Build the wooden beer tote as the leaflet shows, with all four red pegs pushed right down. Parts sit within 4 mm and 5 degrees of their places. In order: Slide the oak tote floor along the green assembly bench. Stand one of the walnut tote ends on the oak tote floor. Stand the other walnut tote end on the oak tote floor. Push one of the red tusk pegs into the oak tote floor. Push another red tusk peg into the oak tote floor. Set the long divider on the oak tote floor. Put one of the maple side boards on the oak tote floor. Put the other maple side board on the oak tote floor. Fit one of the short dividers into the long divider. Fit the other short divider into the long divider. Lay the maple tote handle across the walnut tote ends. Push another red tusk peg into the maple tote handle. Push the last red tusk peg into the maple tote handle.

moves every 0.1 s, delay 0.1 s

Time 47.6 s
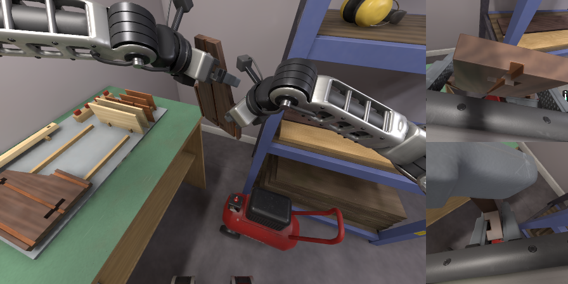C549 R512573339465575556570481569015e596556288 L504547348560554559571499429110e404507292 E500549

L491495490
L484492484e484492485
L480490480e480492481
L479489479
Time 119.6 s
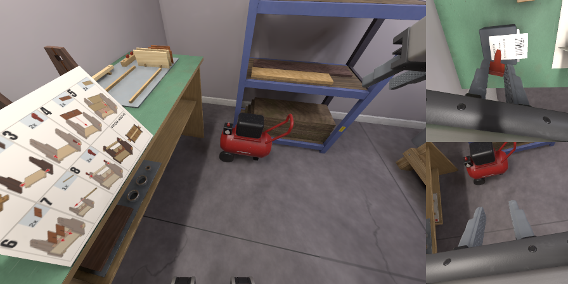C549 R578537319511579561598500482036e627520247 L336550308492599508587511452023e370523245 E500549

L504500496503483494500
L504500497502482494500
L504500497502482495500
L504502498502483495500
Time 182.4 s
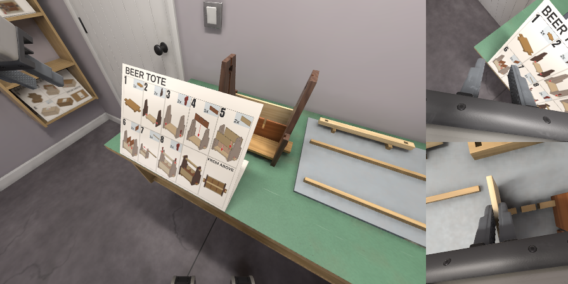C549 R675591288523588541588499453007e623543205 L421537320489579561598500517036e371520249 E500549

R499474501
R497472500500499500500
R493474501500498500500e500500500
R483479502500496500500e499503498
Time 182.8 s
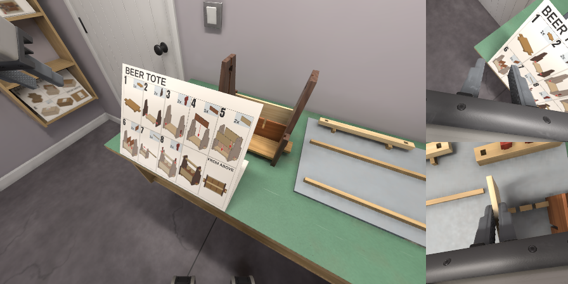C549 R674581288522588542589499454007e623541205 L421537320489579561598500517036e372520249 E500549

R472484503500493500500e497503494
R459485503500490500500e496502492
R451484504500488501500e495503490
R447484505499487501500e497502494
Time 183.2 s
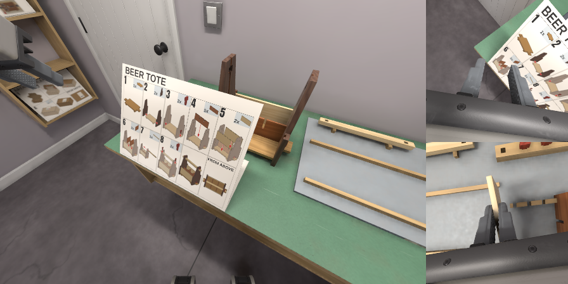C549 R662573289518588544593499463007e622542202 L421537320489579561598500517036e371520249 E500549

R445484505499486501500e498501496
R445484505500486500500e499500498
R445484505500486500500e501500502
R445484505500486501500e503498506
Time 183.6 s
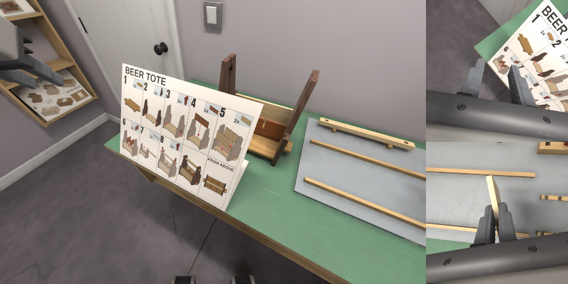C549 R639565291510588546598499482007e621543200 L421537320489579561598500517036e372520249 E500549

R445483505500486501500e504496508
R445483505500486501500e506496513
R445483505500486501500e508494518
R445484505500486501500e510494521
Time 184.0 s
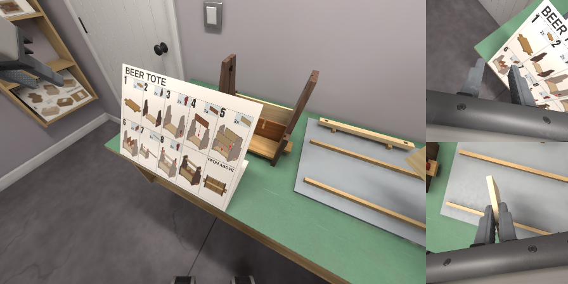C549 R615559293500588547600499503007e622542203 L421537320489579561598500517036e372520249 E500549

R445484505500486501500e510489529
R446486509499486500500e513486534
R447489514500485500500
R449494520500485501500
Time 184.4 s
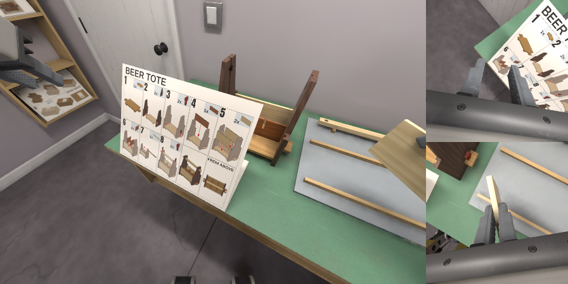C549 R591552296490588546597499523007e627537215 L421537320489579561598500517036e372520249 E500549

R451497525500486501500
R451500528500486501500
R452501530500486500500
R453501532500486500500
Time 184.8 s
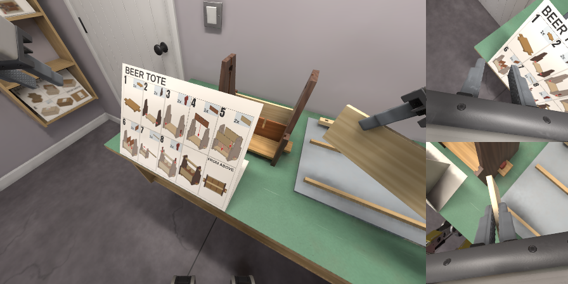C549 R569550306480588542590499544007e629527236 L421537320489579561598500517036e372520249 E500549

R453501532500485501500
R452502531500485501500e480482552
R453502531500486500500e476483550
R453501532501486500500e472488548
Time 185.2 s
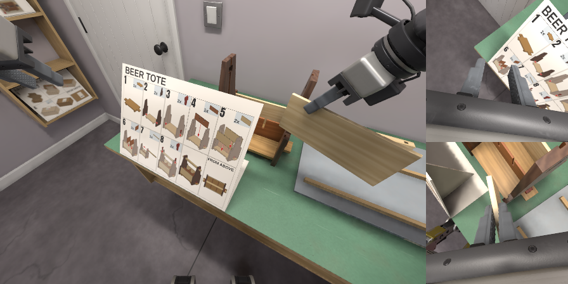C549 R546551321470589535576500565007e620516266 L421537320489579561598500517036e371520249 E500549

R453502532501486501500e468491545
R453501532501486501500
R455501531500486500500
R459501528500488500500
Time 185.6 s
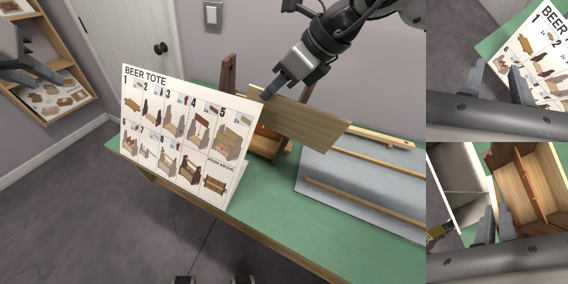C549 R528552333464588529563500578007e609514281 L421537320489579561598500517036e372520249 E500549

R466503524501490500500
R479506519501493500500
R490510515501496501500
R498511510
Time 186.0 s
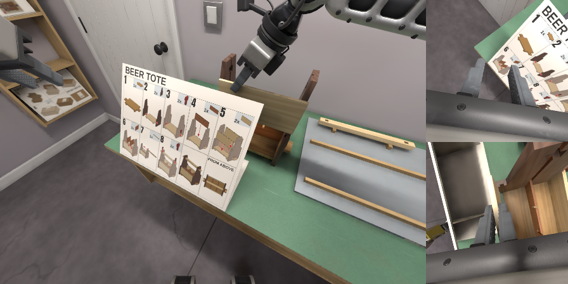C549 R513554344460589523549500587007e596515293 L421537320489579561598500517036e372520249 E500549

R502510506500500500500
R502506504
hold
hold
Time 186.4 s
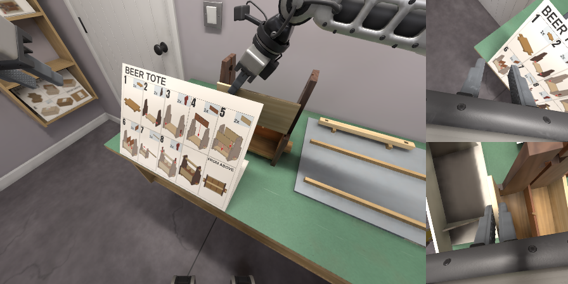C549 R513558346459588523549500587007e595517294 L421537320489579561598500517036e372520249 E500549

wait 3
R500499499
hold
hold
R501500500
hold
hold
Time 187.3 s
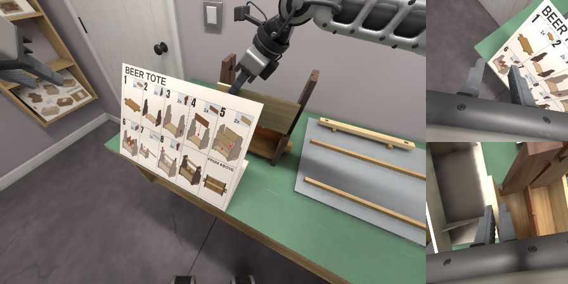C549 R513558346459588523549500587007e595517293 L421537320489579561598500517036e372520249 E500549

R500502500
R501503500
R501505500
R501506501
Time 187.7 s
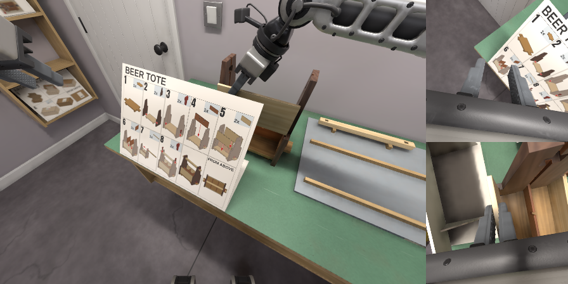C549 R513559346459588523549500587007e596517293 L421537320489579561598500517036e372520249 E500549

R501506500
R501505500
R500504500
R500503500
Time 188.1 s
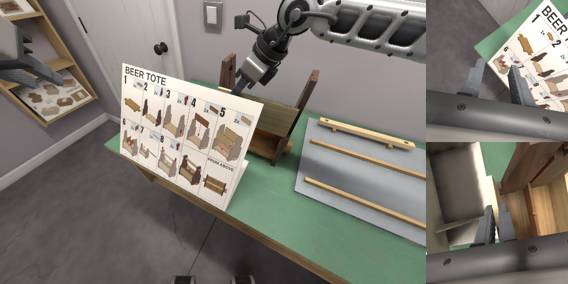C549 R514561346459588523549500587007e596519294 L421537320489579561598500517036e372520249 E500549

hold
hold
hold
R500504500
R500510500
